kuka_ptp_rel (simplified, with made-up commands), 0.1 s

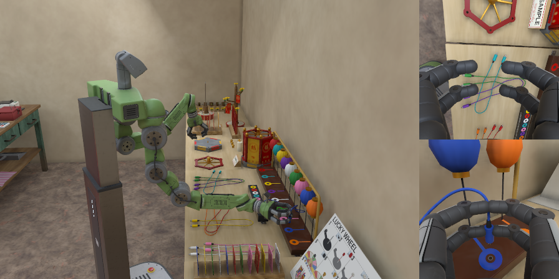R joints 23 0 26 58 68 47 0, 568 -582 107, 45 -89 2, -89 -45 -2, 0, tips 18 -6 130, 18 5 130, -18 10 128, -18 -11 128. L joints 6 -7 85 52 119 150 -92, 560 246 237, 29 3 -96, 87 -42 25, 28, tips 18 22 131, 18 -22 131, -18 -22 131, -18 22 131. Torso joints 648. Base. Camera -511 -1654 1019, 48 80 -34, 86 -52 0

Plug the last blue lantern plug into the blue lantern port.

R: PTP_REL {A1 0.08, A2 0.69, A3 -1.24, A4 -0.42, A5 -1.61, A6 -0.11, A7 1.95}
R: GRIP(0.6)
L: PTP_REL {A1 0.00, A2 0.05, A3 -0.03, A4 -0.04, A5 0.01, A6 -0.01, A7 0.01}
L: GRIP(28.5)
